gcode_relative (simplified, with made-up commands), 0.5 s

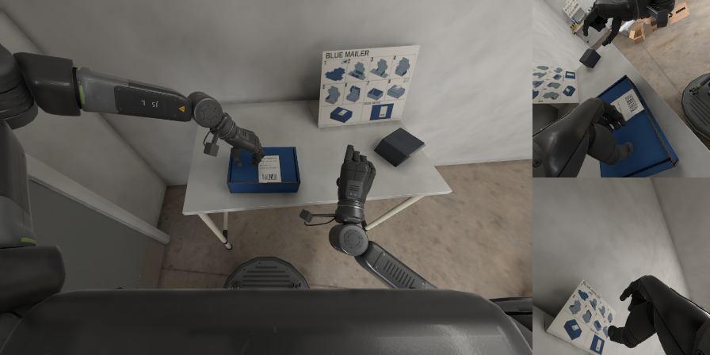R 402 -231 190, 89 -29 -34, 36 1 93, 32, tips 15 14 124, 15 79 125, 7 43 74, -10 40 66, -21 39 59. L 443 63 118, 2 11 -99, -10 99 11, 31, tips 15 -24 124, 21 -69 126, 4 -70 125, -13 -70 121, -27 -72 110. Base. Head 0 55. Camera 82 -1 590, 54 0 -84, 0 -100 0

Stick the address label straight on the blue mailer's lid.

T2 G91 G1 X-43.7 Y-17.8 Z-15.3 A0.0 B0.0 C0.0 S30.5
